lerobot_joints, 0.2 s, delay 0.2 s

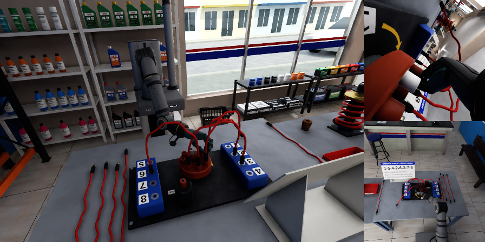R joints 6 57 11 93 127 53 118, 654 142 108, 97 9 -24, -8 100 4, 13, tips 8 27 104, 16 52 106, 3 53 106. Torso joints 572. Base. Camera 1152 -55 531, -86 19 -48, 24 97 -5
{"j1.pos": 6.5, "j2.pos": 57.1, "j3.pos": 11.1, "j4.pos": 92.7, "j5.pos": 126.9, "j6.pos": 52.9, "j7.pos": 118.4, "grip.pos": 16, "thumb_x.pos": 7.8, "thumb_y.pos": 26.9, "thumb_z.pos": 104.0, "index_x.pos": 15.9, "index_y.pos": 52.0, "index_z.pos": 106.5, "middle_x.pos": 2.7, "middle_y.pos": 52.9, "middle_z.pos": 105.6, "t1.pos": 572.2, "forward.pos": 0.0, "left.pos": 0.0, "turn_left.pos": 0.0}

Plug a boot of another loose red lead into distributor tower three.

{"j1.pos": 6.4, "j2.pos": 57.1, "j3.pos": 11.1, "j4.pos": 92.7, "j5.pos": 126.9, "j6.pos": 52.9, "j7.pos": 118.2, "grip.pos": 36, "thumb_x.pos": 10.5, "thumb_y.pos": 18.1, "thumb_z.pos": 103.8, "index_x.pos": 16.6, "index_y.pos": 62.9, "index_z.pos": 105.3, "middle_x.pos": 2.7, "middle_y.pos": 61.0, "middle_z.pos": 105.3, "t1.pos": 572.3, "forward.pos": -0.2, "left.pos": -0.1, "turn_left.pos": 0.0}
